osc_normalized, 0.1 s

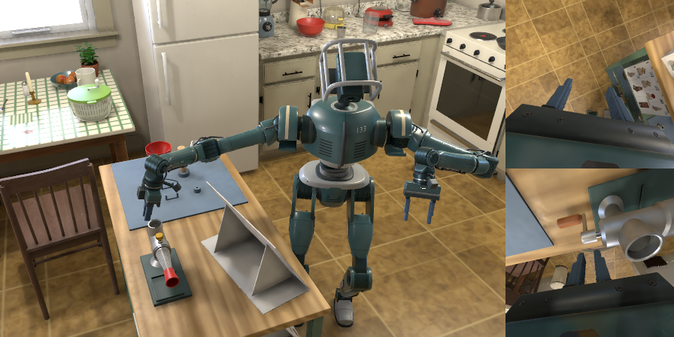R 438 -693 170, 11 -25 -96, 90 44 -1, 17. L 438 235 221, 42 -7 -90, -15 -99 0, 62. Base. Camera 1768 -191 1248, -84 -8 -54, -9 100 0

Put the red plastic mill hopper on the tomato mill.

[-0.013, -0.003, 0.004, 0.033, -0.018, -0.084, 0.69, 0.000, 0.000, 0.000, 0.000, 0.000, 0.000, -0.14, 0.000, 0.000, 0.000]
